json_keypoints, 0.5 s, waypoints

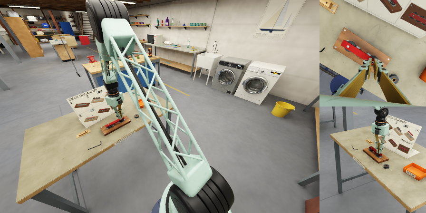R 840 -66 78, 0 1 -100, 42 -91 0, 8. Base. Camera 44 152 769, 59 -53 -61, -67 -74 0
{"arm": {"points": [839.7, -66.8, 198.3, 834.2, -53.4, 78.4, 846.0, -78.6, 78.3]}, "base": [0.0, 0.0, 0.000]}

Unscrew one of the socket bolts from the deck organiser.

{"arm": {"points": [839.5, -66.4, 198.3, 832.4, -59.7, 78.3, 847.9, -72.3, 78.3]}, "base": [0.0, 0.1, 0.000]}
